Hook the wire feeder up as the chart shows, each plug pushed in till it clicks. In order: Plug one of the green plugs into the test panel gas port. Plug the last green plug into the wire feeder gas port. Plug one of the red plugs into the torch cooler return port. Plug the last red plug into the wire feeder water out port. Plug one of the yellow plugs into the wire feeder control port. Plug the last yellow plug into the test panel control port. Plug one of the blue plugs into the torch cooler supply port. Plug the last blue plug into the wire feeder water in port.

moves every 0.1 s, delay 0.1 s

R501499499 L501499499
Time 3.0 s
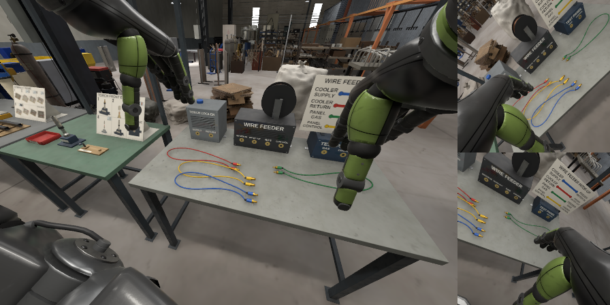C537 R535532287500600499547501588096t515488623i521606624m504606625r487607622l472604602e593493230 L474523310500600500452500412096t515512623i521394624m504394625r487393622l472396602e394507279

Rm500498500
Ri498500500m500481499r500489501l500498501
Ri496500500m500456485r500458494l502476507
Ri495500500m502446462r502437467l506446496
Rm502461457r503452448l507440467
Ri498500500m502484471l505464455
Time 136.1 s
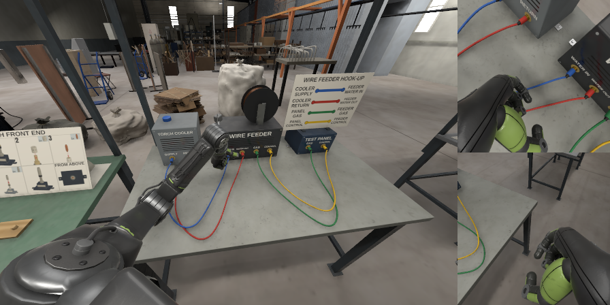C537 R613588277472587541594517528012t517527606i517567608m506543574r490540566l479539560e623563179 L502609381566567534575440473024t516480606i517426608m506457574r490460566l479461560e442606319

hold
L499499499
hold
hold
hold
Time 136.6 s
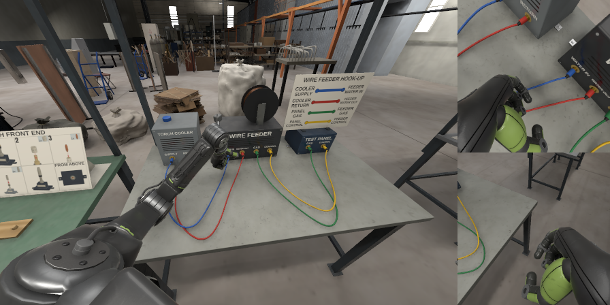C537 R613588277472587541594517528012t517527606i517567608m506543574r490540566l479539560e623563178 L501609381566567534575440473024t516480606i517426608m506457574r490460566l479461560e442606319

hold
hold
hold
hold
hold
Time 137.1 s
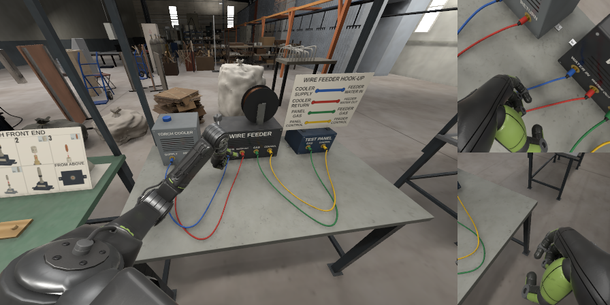C537 R613588277472587541594517528012t517527606i517567608m506543574r490540566l479539560e623563178 L501609381566567534575440473024t516480606i517426608m506457574r490460566l479461560e442606319

hold
hold
hold
hold
hold
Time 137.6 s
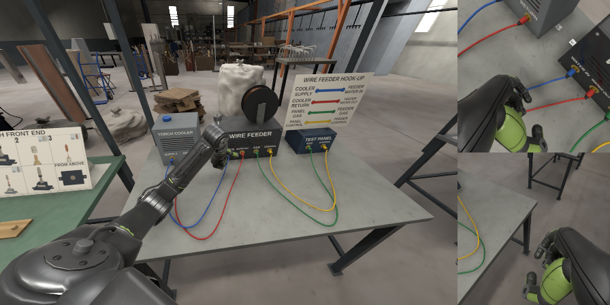C537 R613588277472587541594517528012t517527606i517567608m506543574r490540566l479539560e623563178 L501609381566567534575440473024t516480606i517426608m506457574r490460566l479461560e442606319

done
